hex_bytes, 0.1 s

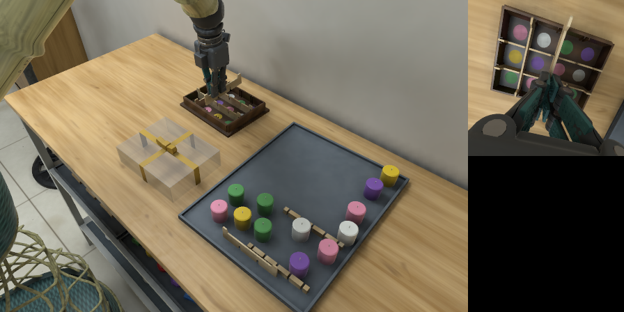R -67 590 895, 4 100 5, 69 1 -72, 2. Base. Camera 675, -2 69 72, 100 3 0

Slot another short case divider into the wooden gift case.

80080281B800800800FFE800800800
